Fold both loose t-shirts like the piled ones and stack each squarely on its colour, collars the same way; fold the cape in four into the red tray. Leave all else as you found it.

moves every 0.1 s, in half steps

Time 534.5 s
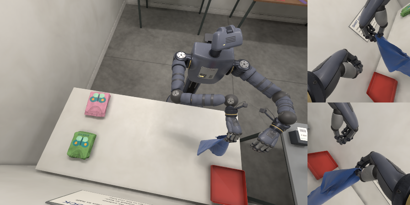C566 R613704286489589456525460412000t516544622i521558624m504559625r487555622l473557610e541703352 L645704275482590460575539554000t515457623i521446625m505447625r487449622l473447609e720711355

hold
hold
hold
hold
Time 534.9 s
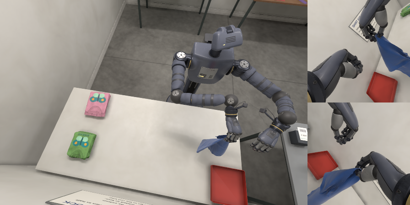C566 R613704286489589456525460412000t516544622i521558624m504559625r487555622l473557610e541703352 L645704275482590460575539554000t515457623i521446625m505447625r487449622l473447609e720711355

hold
hold
hold
hold
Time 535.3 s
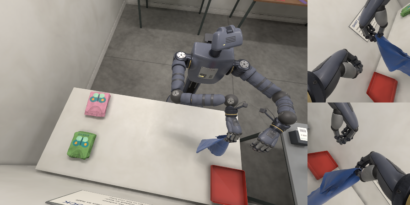C566 R613704286489589456525460412000t516544622i521558624m504559625r487555622l473557610e541703352 L645704275482590460575539554000t515457623i521446625m505447625r487449622l473447609e720711355

hold
hold
hold
hold
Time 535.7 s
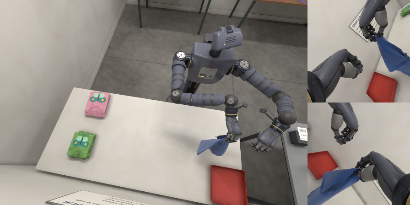C566 R613704286489589456525460412000t516544622i521558624m504559625r487555622l473557610e541703352 L645704275482590460575539554000t515457623i521446625m505447625r487449622l473447609e720711355

hold
hold
hold
hold
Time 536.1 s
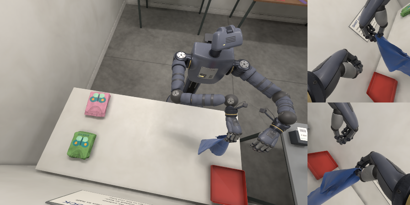C566 R613704286489589456525460412000t516544622i521558624m504559625r487555622l473557610e541703352 L645704275482590460575539554000t515457623i521446625m505447625r487449622l473447609e720711355

hold
hold
hold
hold
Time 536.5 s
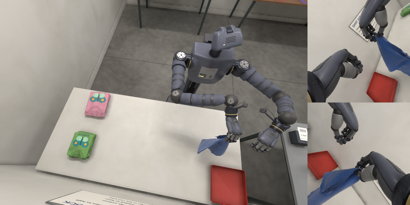C566 R613704286489589456525460412000t516544622i521558624m504559625r487555622l473557610e541703352 L645704275482590460575539554000t515457623i521446625m505447625r487449622l473447609e720711355

hold
hold
hold
hold
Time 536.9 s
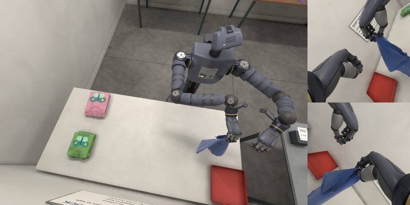C566 R613704286489589456525460412000t516544622i521558624m504559625r487555622l473557610e541703352 L645704275482590460575539554000t515457623i521446625m505447625r487449622l473447609e720711355

hold
hold
hold
hold
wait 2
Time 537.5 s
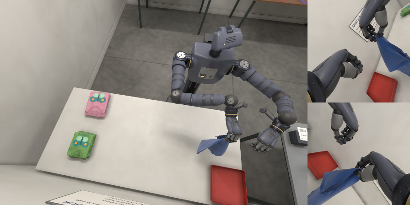C566 R613704286489589456525460412000t516544622i521558624m504559625r487555622l473557610e541703352 L645704275482590460575539554000t515457623i521446625m505447625r487449622l473447609e720711355

hold
hold
hold
hold
hold
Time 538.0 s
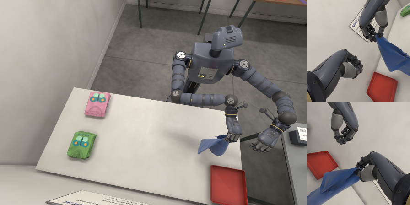C566 R613704286489589456525460412000t516544622i521558624m504559625r487555622l473557610e541703352 L645704275482590460575539554000t515457623i521446625m505447625r487449622l473447609e720711355

R486500503501506499500 L502508507506496505500
R475500506503514497500 L505516513512492511500t500503501i499500500m500498500r500497500l500497500
R469500509503516497500 L506518517513490512500t500506501i500497500m499496500r500494500l500494500
R469500509501516499500 L503516517514490511500t500508501i500496500m499495500r500493500l500494500
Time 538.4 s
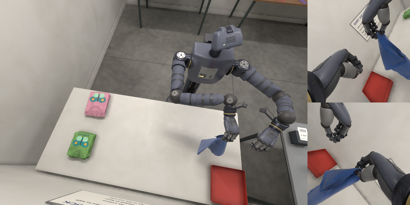C566 R609705287488590458517461410000t516544622i521558624m504559625r487555622l473557610e540704352 L646707277478591465569540560000t515459624i521446625m504445625r487447622l473444609e722712357

R468500508503518500500 L502516516514488511500t500507501i500495500m500495500r500493500l500493500
R469500507504518498500e489490503 L501518517513488512500i500496500m500497500
R472500506503516497500 L499518516512490511500t500504500i500496500m500497500r500496500l500496500
R473500508503516497500 L498514517512490511500t500504500i500497500m500497500r500497500l500497500
